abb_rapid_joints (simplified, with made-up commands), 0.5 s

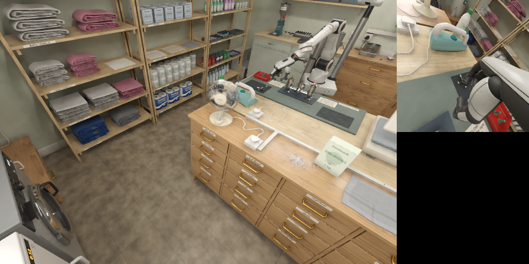R joints 29 15 96 -48 54 46, 575 -374 985, -2 2 -100, 31 -95 -2, 20, tips 24 38 154, 24 96 157, 9 62 105, -14 57 94, -30 56 85. Torso joints 436. Base. Camera 2167 -426 1662, -69 -29 -66, -40 91 2
MoveAbsJ [29.5,14.6,96.2,-47.8,54.3,46.2], v10, fine, tool0;
g_MoveTo 19.9;
Set_thumb [24.1,37.5,154.4];
Set_index [24.2,95.7,156.6];
Set_middle [8.6,61.8,105.1];
Set_ring [-14.2,56.9,93.9];
Set_little [-30.5,55.6,84.7];
Set_torso [436.3];
Set_base [0.0,0.0,0.0];

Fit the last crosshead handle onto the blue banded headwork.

MoveAbsJ [38.4,25.2,91.9,-41.6,39.0,39.6], v300, fine, tool0;
g_MoveTo 19.6;
Set_thumb [24.5,38.0,155.1];
Set_index [23.4,95.8,156.5];
Set_middle [8.3,62.2,104.6];
Set_ring [-14.2,56.9,94.1];
Set_little [-30.5,55.8,84.6];
Set_base [-0.1,-0.1,0.0];
